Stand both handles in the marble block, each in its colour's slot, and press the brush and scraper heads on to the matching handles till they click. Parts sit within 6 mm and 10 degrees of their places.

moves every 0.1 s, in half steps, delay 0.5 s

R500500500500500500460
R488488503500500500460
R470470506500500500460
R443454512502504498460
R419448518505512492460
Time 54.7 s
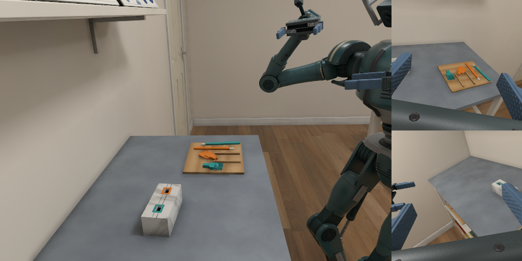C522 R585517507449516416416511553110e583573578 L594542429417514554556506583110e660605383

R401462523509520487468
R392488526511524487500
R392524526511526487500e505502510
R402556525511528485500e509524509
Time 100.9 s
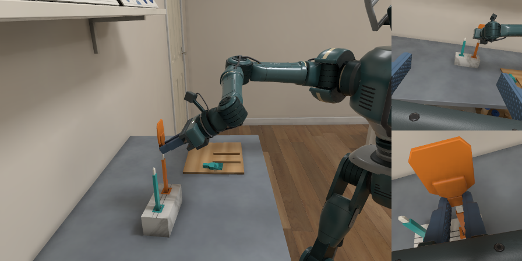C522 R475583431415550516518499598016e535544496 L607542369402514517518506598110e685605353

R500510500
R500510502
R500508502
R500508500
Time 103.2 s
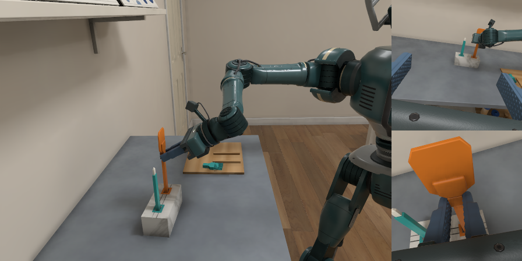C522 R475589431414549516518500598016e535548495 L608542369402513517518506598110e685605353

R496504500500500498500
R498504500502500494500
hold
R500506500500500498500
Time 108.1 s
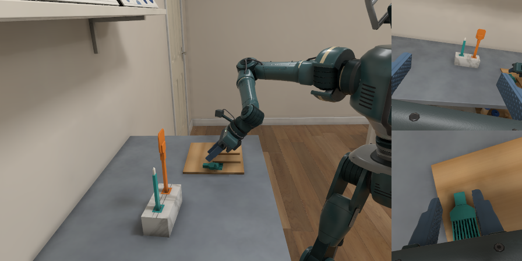C522 R506619487432572514519499598029e553554549 L607542369402514517518506598110e686605354

hold
hold
hold
R500500500500500500471
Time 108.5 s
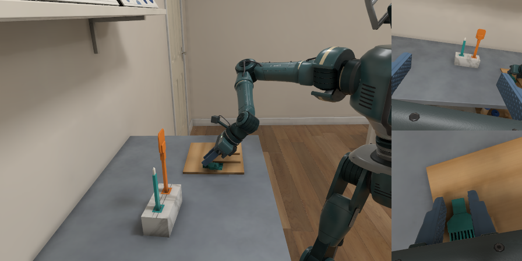C522 R503625487431571515520499598029e552556547 L607542369402514517518506598110e686605354

hold
hold
hold
hold
hold
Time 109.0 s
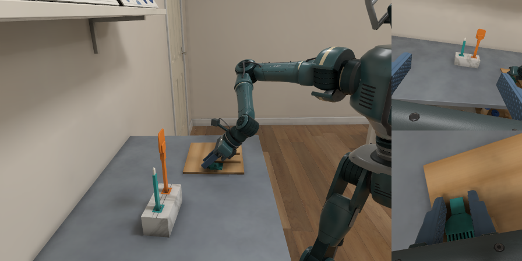C522 R503626488431571514520500598029e552556547 L607542369402514517518506598110e686605354

hold
hold
R502476496
R503452492502498500500
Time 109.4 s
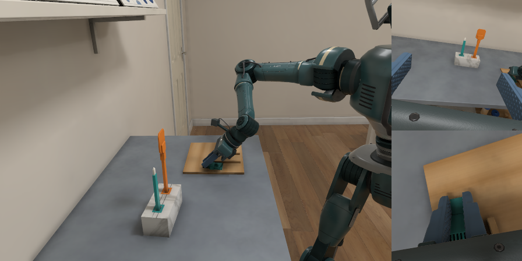C522 R503626488431571514520500598016e552556547 L607542369402514517518506598110e686605354

R505442486510492497500
R505446482518484497500
R504454480522476494500
R506460479526472494500
R506466479528472494500
R506468477526474494500
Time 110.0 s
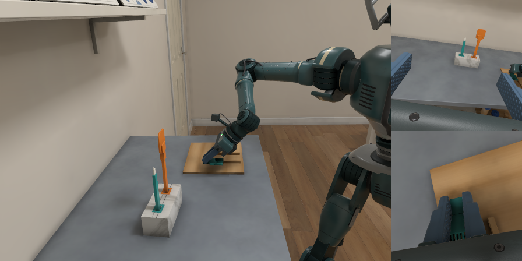C522 R504618486431571514518497598016e553555548 L607542369402514517518506598110e686605354

R506470475526472494500
R508472475526472494500e485486481 Le500500498
R506474473526472496500
R506474473526474496500
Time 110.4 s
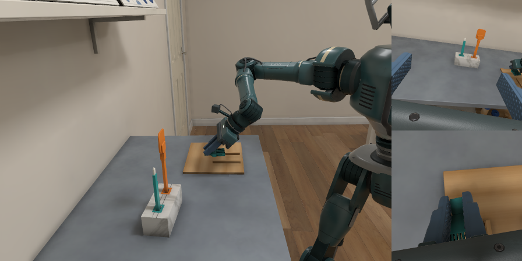C522 R505609481431571514496477597016e551553547 L607542369402514517518506598110e686605354

R508476475528474494500
R506476475528472494500
R506478473526472494500
R508480473526472494500
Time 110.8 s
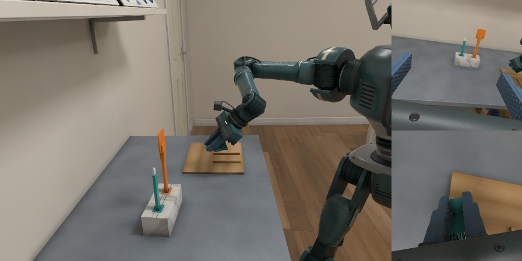C522 R506603476431571514478461590016e548551543 L607542369402514517518506598110e686605353

R508480473526472494500
R508480473526472494500
R506480473526474496500e488478471
R508482473526474496500
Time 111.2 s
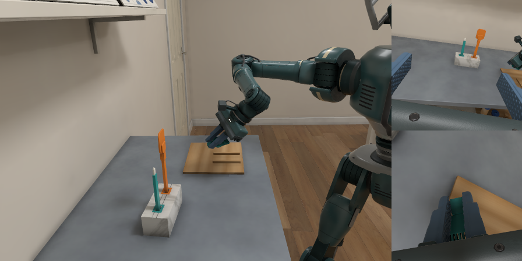C522 R508599471431571514460446574016e545549538 L607542369402514517518506598110e686605353

R508482473528472494500
R508482473528472494500
R506484471526472494500
R506484471526472494500
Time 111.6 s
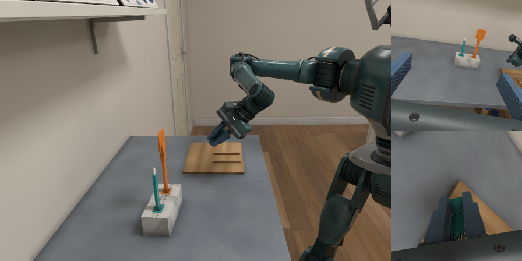C522 R510594465431571514444436553016e543546532 L607542369402514517518506598110e685605353

R508484471526472494500
R508484471526474494500
R508484471526474496500
R508486471528472496500
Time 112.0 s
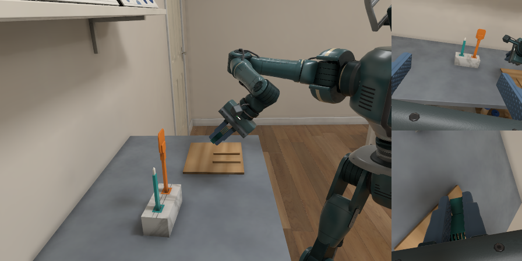C522 R512591460431571513434430527016e540542526 L607542369402514517518506598110e685605352

R506486471528472494500
R506486469526472494500
R508486469526472494500
R508488469526472494500
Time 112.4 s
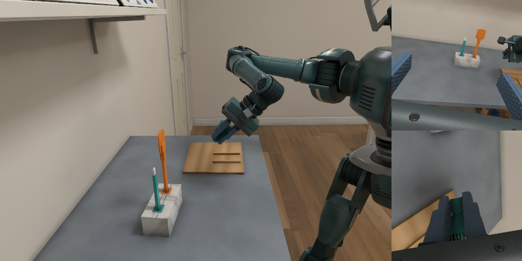C522 R513587454431571513428430499016e539539520 L607542369402514517518506598110e685605352

R508488469526472496500
R506488469526472496500
R506488467526474494500
R506488467526474494500
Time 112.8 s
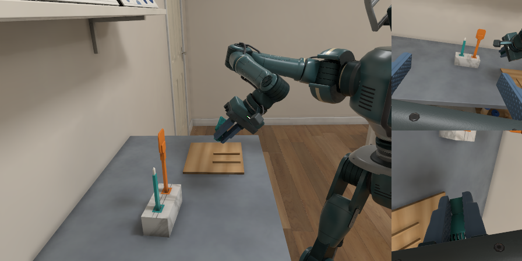C522 R515584447431571513429436471016e538535513 L607542369402514517518506598110e685605352

R508490467528472494500e503476464
R506490467528472496500
R505490465526472496500
R505492464526472494500
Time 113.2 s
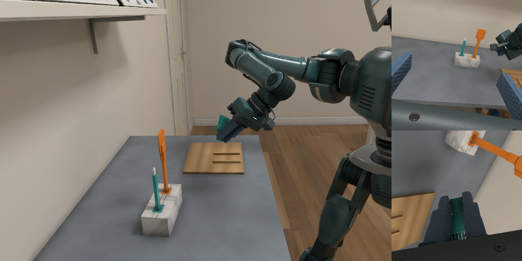C522 R516582441431571513435447445016e538532506 L607542369402514517518506598110e685605352

R505492464526472494500
R503494462526472496500
R501496460526472496500
R499500460526474494500
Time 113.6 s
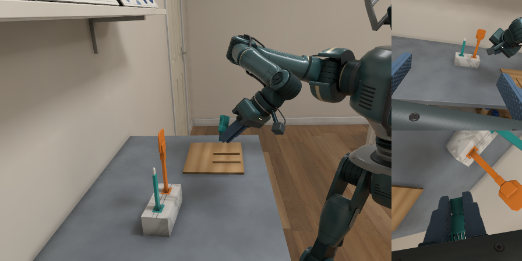C522 R518580434431571513447462424016e539528498 L607542369402514517518506598110e685605353

R495506464526474494500
R492510469524476496500
R488512479518480497500
R489512489512486497500
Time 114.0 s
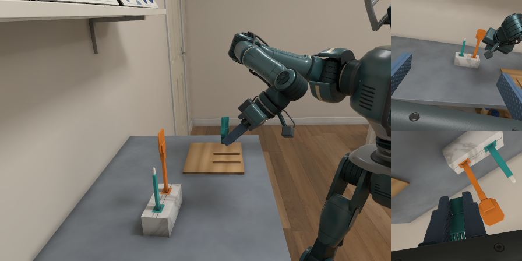C522 R518578425430571512463480409016e540526490 L607542369402514517518506598110e685605353

R494508496
R498504498502498500500
R500500500
hold
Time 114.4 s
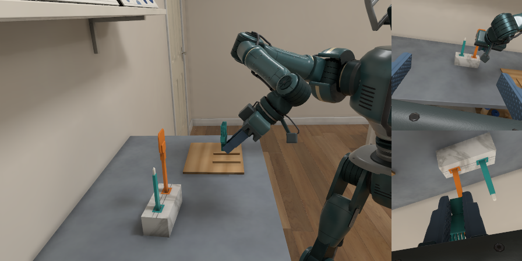C522 R517580419431571513479497402016e541525484 L607542369402514517518506598110e685605353

hold
hold
R478498496
R453496491
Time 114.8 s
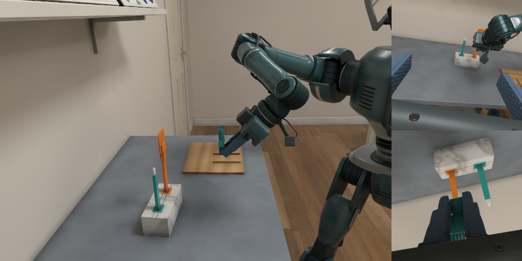C522 R516581418431571513482500402016e541526483 L607542369402514517518506598110e685605353

R427496487
R413496486
R407496485500500502500
R406498483
R406502483
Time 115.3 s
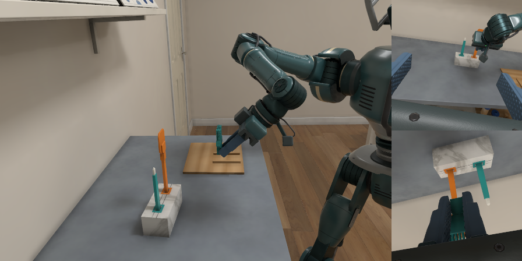C522 R511581417431571513482500402016e541526484 L607542369402514517518506598110e685605353

R411504485
R423506486
R439508489
R457510491
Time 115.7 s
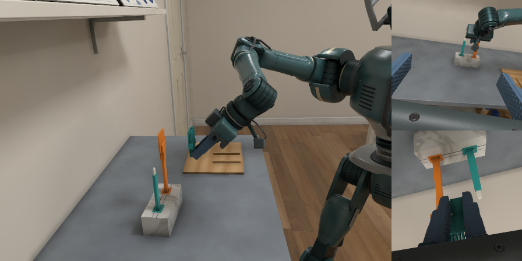C522 R492580414431571513482501402016e540530480 L607542369402514517518506598110e685605353

R473512494
R488510497
hold
hold
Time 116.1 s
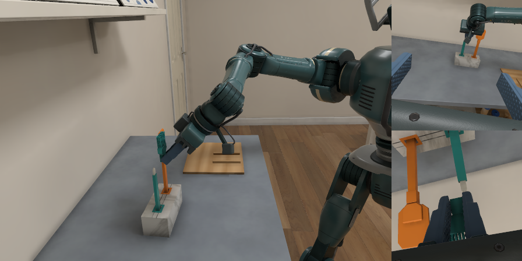C522 R475582411431571513482500402016e541535474 L607542369402514517518506598110e685605353

hold
hold
hold
R500502500
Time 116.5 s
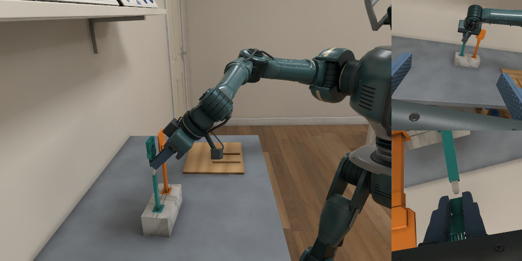C522 R472584411431571513482500402016e541537472 L607542369402514517518506598110e685605353

R500506500
R500510500
R500510500
R502510500
R502510500
R500508500
hold
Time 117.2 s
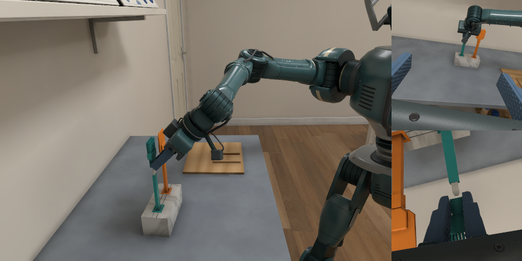C522 R472585411431571513482500402016e541537472 L607542369402514517518506598110e685605353

R500502500
hold
hold
hold
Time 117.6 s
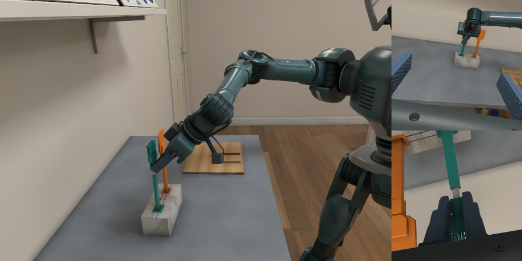C522 R472587411431571513482500402016e541538472 L607542369402514517518506598110e685605353

R500504500
R500508500
R500512500
R500516500
R500518500
R498514500
R500518502
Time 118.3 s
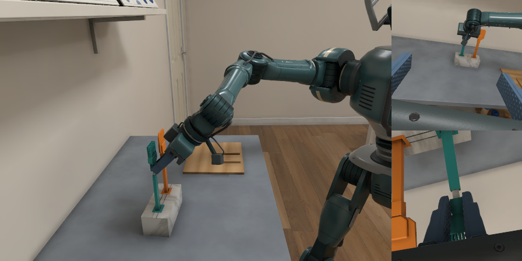C522 R472587411430571513482500402016e541538472 L607542369402514517518506598110e685605353

R500520502
R500524502
R498526500
R498524500
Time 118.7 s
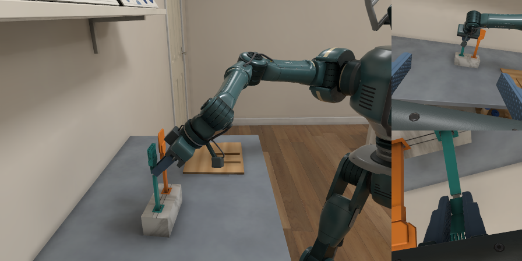C522 R472589411430570513482500402016e541539472 L608542369402513517518506598110e685605353

R500528502
R500532502
R498534502
R496504500500500498500
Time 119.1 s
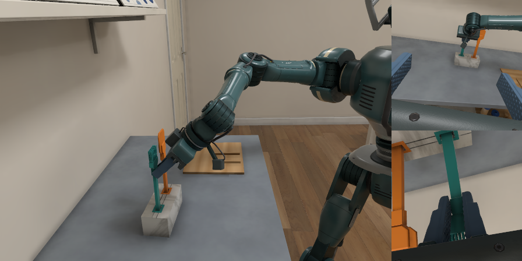C522 R472590410429570513482499402016e541540472 L608542369402513517518506598110e685605353

R498504502502500496500
hold
hold
hold
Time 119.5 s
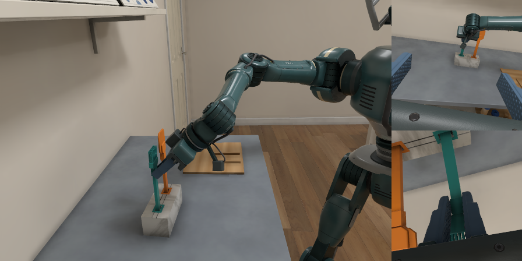C522 R473590410428569512482499402016e541540471 L608541369402513517518506598110e685605353

hold
R500502500500500500500
hold
hold
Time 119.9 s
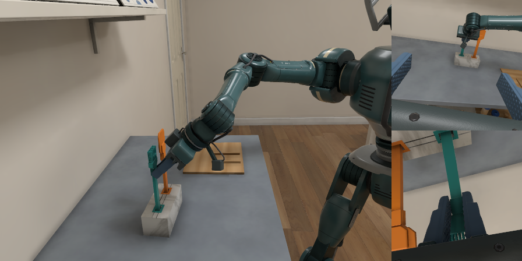C522 R472590411429569513482500402016e541540472 L607542369402514517518506598110e685605353

hold
R500500500
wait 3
R500500500500500500540
R500500500500500500540
R500500500500500500540
R498500500500500500533
hold
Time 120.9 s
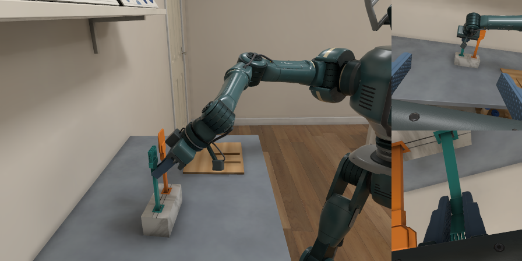C522 R473590410429569513482499402016e541539472 L607542369402514517518506598110e685605353

hold
hold
hold
hold
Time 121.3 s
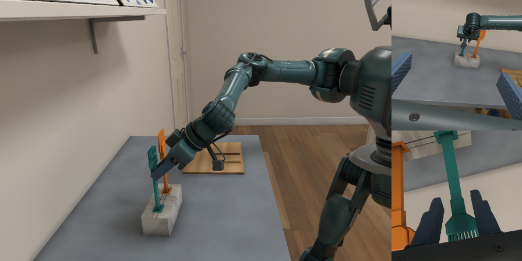C522 R472590411429569513482499402044e541539472 L607542369402514517518506598110e685605353

R514502499500500498500
R534502495500500496500
R559496490
R583488486
R595484483
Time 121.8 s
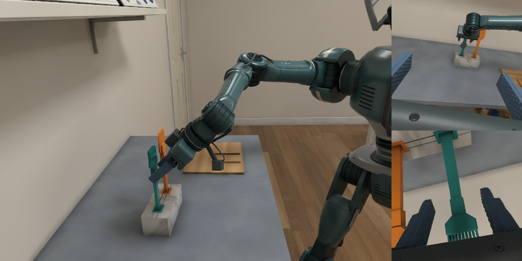C522 R472590410429569513482499402059e541539472 L607542369402514517518506598110e685605353

R593480483
R577484486
R555486490
R530492494
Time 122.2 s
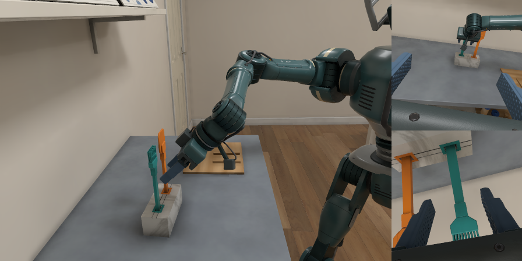C522 R484589409430571512482500402059e541536473 L607542369402514517518506598110e685605353

R512496497
hold
hold
hold
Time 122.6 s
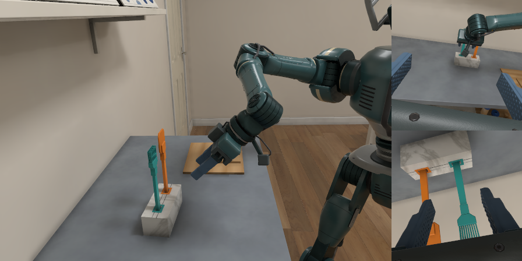C522 R500586406430570512482500402059e542532473 L607542369402514517518506598110e685605353

hold
hold
hold
hold
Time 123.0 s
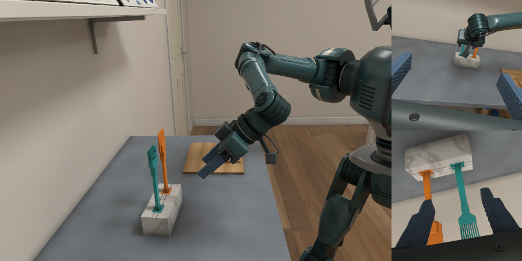C522 R502585405430571513482500402059e542532472 L607542369402514517518506598110e685605353

hold
hold
hold
hold
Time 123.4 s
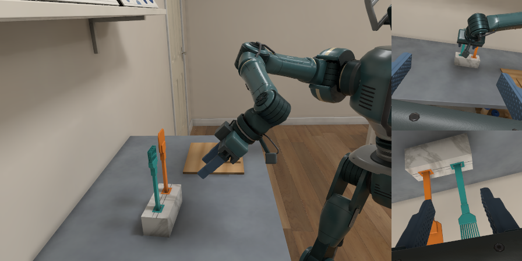C522 R502585405430571513482500402059e542532472 L607542369402514517518506598110e685605353

hold
hold
hold
hold
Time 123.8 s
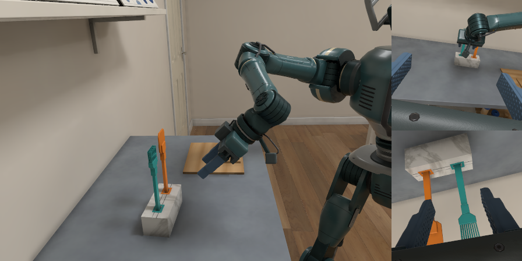C522 R502585405430571513482500402059e542532472 L607542369402514517518506598110e685605353

done
